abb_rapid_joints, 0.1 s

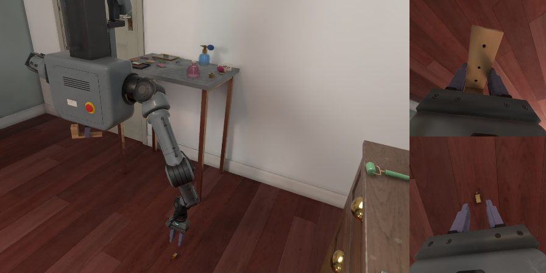R joints -30 39 -21 78 -38 -40 61, 38 -382 105, -26 1 -97, 0 100 1, 38. L joints 85 70 -122 121 -67 -20 -92, 287 382 401, -9 11 -99, -77 -64 0, 47. Torso joints 16. Base. Camera -881 -873 1245, 82 34 -46, 41 -91 6
T_ROB_R: MoveAbsJ [-30.0,38.6,-21.2,78.3,-37.8,-39.9,61.1], vmax, fine, tool0;
T_ROB_R: g_MoveTo 38.1;
T_ROB_L: MoveAbsJ [84.9,70.4,-121.6,121.2,-67.0,-20.0,-91.5], vmax, fine, tool0;
T_ROB_L: g_MoveTo 47.3;
Set_torso [16.1];
Set_base [0.0,0.0,0.0];

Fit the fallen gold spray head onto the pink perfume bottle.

T_ROB_R: MoveAbsJ [-29.5,38.2,-21.6,77.3,-37.4,-39.6,60.5], vmax, fine, tool0;
T_ROB_L: MoveAbsJ [85.0,70.4,-121.5,121.2,-67.3,-19.9,-91.4], vmax, fine, tool0;
T_ROB_L: g_MoveTo 39.2;
Set_base [0.2,0.0,0.0];
